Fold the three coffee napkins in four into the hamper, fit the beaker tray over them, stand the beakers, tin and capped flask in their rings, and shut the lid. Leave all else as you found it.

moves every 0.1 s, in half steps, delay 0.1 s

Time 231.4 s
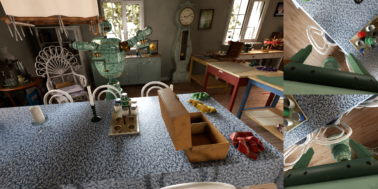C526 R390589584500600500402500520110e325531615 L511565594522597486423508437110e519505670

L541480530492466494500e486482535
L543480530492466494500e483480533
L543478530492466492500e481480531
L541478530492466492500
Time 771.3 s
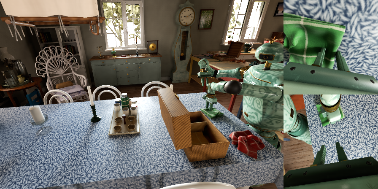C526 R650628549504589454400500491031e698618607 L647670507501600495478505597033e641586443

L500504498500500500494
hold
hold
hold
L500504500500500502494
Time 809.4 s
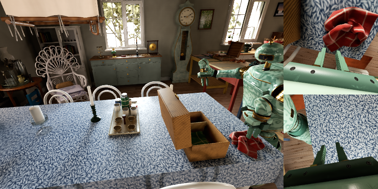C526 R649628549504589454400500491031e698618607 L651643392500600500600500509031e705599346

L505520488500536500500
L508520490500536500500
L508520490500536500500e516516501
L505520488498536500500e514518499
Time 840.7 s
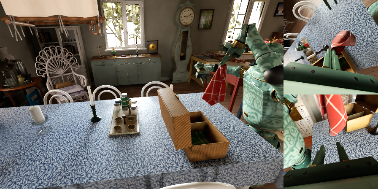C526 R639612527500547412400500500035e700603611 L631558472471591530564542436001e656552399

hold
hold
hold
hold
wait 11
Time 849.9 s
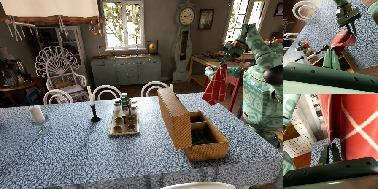C526 R647611472489528405401500512011e676603592 L631558472471591530564542436001e656552399

R502498500500500500489
hold
hold
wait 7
R501500518508500502500 L504502498500494500500
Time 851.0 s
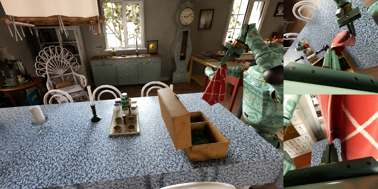C526 R647611472489528405401500512002e676603592 L631558472471591530564542436001e656552399

R502498534516500503500 L508506498500488498500
R504498542520500503500 L512506499498488496500
R504498542520500503500 L512506497498488496500
R502498542518498503500 L510508498498488498500
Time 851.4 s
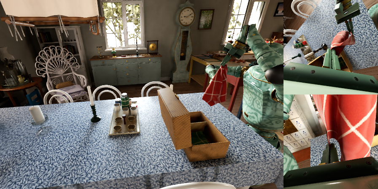C526 R647611479488538408401497512002e679599595 L632559472470592527570540441001e657551399

R502498542518498503500 L510508498500488498500
R502498542520500501500 L510508500500488496500
R502496540520500501500 L512510499498486496500
R500494538520498503500 L512512499498486496500
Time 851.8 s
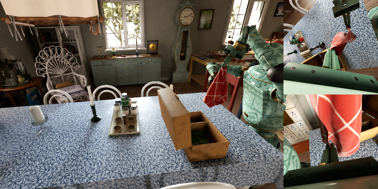C526 R647611488488550414401494511002e683594600 L634561471470592524576538448001e658550398

R500494540520498503500 L512512501500488496500
R500494540520500503500 L510510500500488496500
R502494540520500503500e516468509 L512510499498488498500
R502492538520498503500e516466509 L512512501498488498500
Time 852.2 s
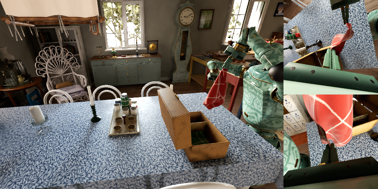C526 R648609497487563424401490509002e687587603 L636564471470593519582536456001e660548398

R502490538520498503500 L512514503498488496500
R500492536520500503500 L512516503500486496500
R500492536518500503500 L512516503500486496500
R500490536518500503500 L512514503500488496500
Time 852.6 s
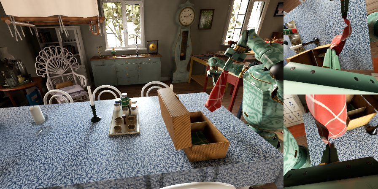C526 R648608506486573433401487506002e690581604 L639568472470594515587533464001e661546398

R502490534518500501500 L512512503498490496500
R501494522512498501500 L508508502498492498500
L504502500
R502498500502500500500
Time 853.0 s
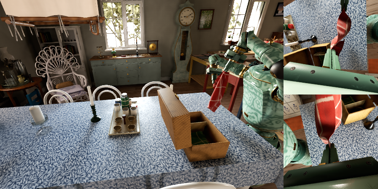C526 R648606511486578439401486505002e692578604 L640570472471595513589532469001e661545399

hold
hold
R500500500
hold
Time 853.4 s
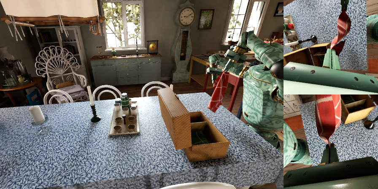C526 R648606510486579440401486505002e692578604 L640570472471595513589532469001e661545399

hold
R501494514508500502500 L506506502500494498500
R501490528516500503500 L510514504500490498500
R502488536518500503500 L514518505500488498500
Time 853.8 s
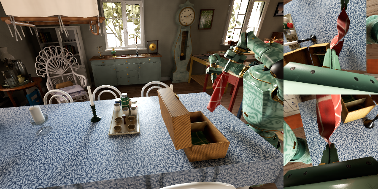C526 R648605513485582444401485504002e692576604 L641571473471595512591531472001e662545399

R500488536518498503500 L514518505498486496500
R500486536520498503500 L512518505498486496500
R500486534520500503500 L512518505500488496500
R499486532520500503500 L514520505500488496500
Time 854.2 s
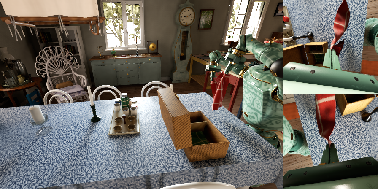C526 R647603521484588456402483501002e695572604 L644575474473596508594528481001e662544400

R499486532520498503500 L514520507500488496500
R499484532520498503500 L512522507498488496500
R499484532520500503500 L512522507498486496500
R499484532520500503500 L514520507500486496500
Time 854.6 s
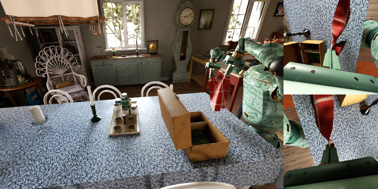C526 R647600528483593469402481498002e696567603 L646580476475597504596526490001e662543403

R499482532520500503500 L514520509500488498500
R499482530520500503500 L515522511500488498500
R497482528520500503500 L513524511498488496500
R497480526518498503500 L513526511498486496500
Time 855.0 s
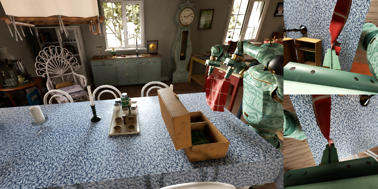C526 R647597534481596481402480495002e697563602 L649585478476597502597524498001e662542404

R499480526518498503500 L515526513500486496500
R499480528520500503500 L515524513500488496500
R499480526518500503500 L513522511500488496500
R499488516512500501500 L508514506
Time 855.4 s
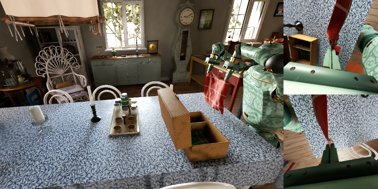C526 R646592541479598496403479491002e699557599 L652591481479598498597521508001e662541409

R500496506 L504504502
hold
hold
hold
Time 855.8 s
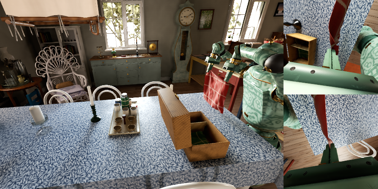C526 R646592541479598498403479491002e699557599 L652592481479598498597521509001e662541409

hold
hold
hold
hold
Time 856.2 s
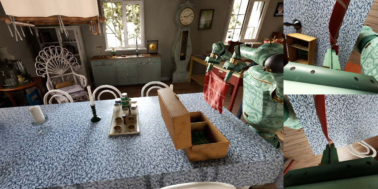C526 R646592541479598498403479491002e699557599 L652591481479598498597521509001e662541409

hold
hold
hold
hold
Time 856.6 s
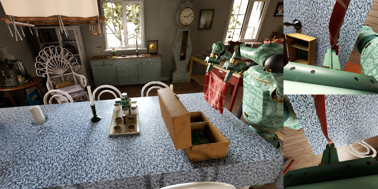C526 R646592541479598498403479491002e699557599 L652591481479598498597521509001e662541409

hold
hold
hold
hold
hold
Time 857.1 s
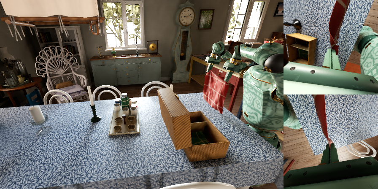C526 R646592541479598498403479491002e699557599 L652591481479598498597521509001e662541409

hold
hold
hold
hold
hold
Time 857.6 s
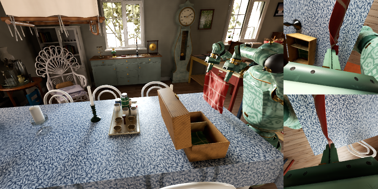C526 R646592541479598498403479491002e699557599 L652591481479598498597521509001e662541409

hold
R512502501 L514510501500500502500
R524504505 L524520503
R530504507500500502500 L528524505
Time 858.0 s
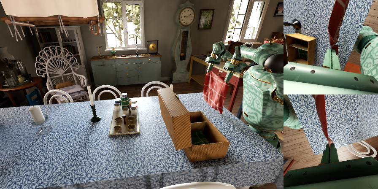C526 R649592542479598498403479491002e700557600 L654594481479598498597522509001e662541410

R530506505 L530524505500500502500
R528506505 L528526503
R526508505 L526524503
R520512505 L520524501500498500500
